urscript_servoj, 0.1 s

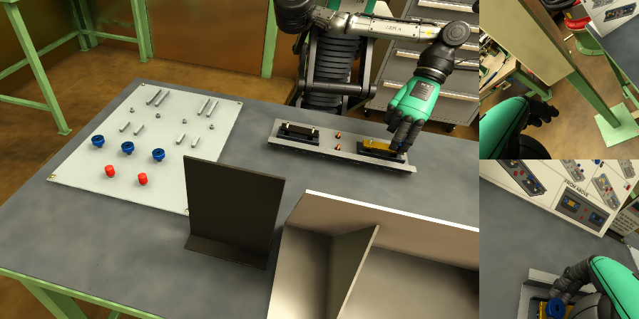R joints 64 1 -78 77 21 -100 98, 515 65 42, 0 0 -100, 85 -52 0, 21, tips 15 29 124, 24 64 126, 5 64 125, -10 43 56, -22 41 51. L joints -4 45 51 123 63 -102 -4, 352 481 229, 0 0 -100, -100 0 0, 96, tips 15 12 123, 21 -106 124, 4 -106 125, -13 -107 122, -28 -104 102. Torso joints 284. Base. Camera 1056 -263 457, -72 -3 -69, -10 99 6
servoj([1.1254, 0.0163, -1.3545, 1.3412, 0.3680, -1.7531, 1.7176]) # right
rq_move(200) # right
set_thumb([0.015, 0.029, 0.124]) # right
set_index([0.024, 0.064, 0.126]) # right
set_middle([0.005, 0.064, 0.125]) # right
set_ring([-0.010, 0.043, 0.056]) # right
set_little([-0.022, 0.041, 0.051]) # right
servoj([-0.0671, 0.7941, 0.8878, 2.1385, 1.0981, -1.7798, -0.0749]) # left
rq_move(0) # left
set_thumb([0.015, 0.012, 0.123]) # left
set_index([0.021, -0.106, 0.124]) # left
set_middle([0.004, -0.106, 0.125]) # left
set_ring([-0.013, -0.107, 0.122]) # left
set_little([-0.028, -0.104, 0.102]) # left
set_torso([0.284])
set_base([0.000, 0.000, 0.0000])

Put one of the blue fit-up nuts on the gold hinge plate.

servoj([1.1337, 0.1919, -1.3803, 1.5339, 0.4286, -1.4907, 1.3830]) # right
rq_move(191) # right
set_thumb([0.015, 0.027, 0.124]) # right
set_index([0.024, 0.066, 0.126]) # right
set_middle([0.005, 0.066, 0.125]) # right
set_ring([-0.010, 0.044, 0.056]) # right
set_little([-0.021, 0.041, 0.051]) # right
servoj([-0.0674, 0.7941, 0.8876, 2.1397, 1.0976, -1.7799, -0.0743]) # left
set_base([0.000, 0.000, 0.0001])
